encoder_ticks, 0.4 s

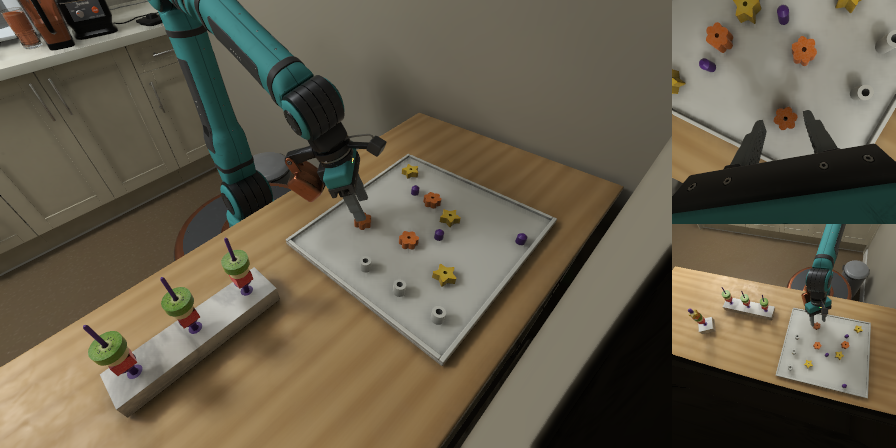R joints 0 -13 122 16 57 130, 565 55 61, 25 23 -94, 69 -73 0, 53. Camera 974 -306 540, -58 42 -70, 63 77 -6
2044,1904,3435,2231,2694,3524,53

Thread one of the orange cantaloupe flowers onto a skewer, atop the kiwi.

2043,1914,3467,2237,2653,3518,53
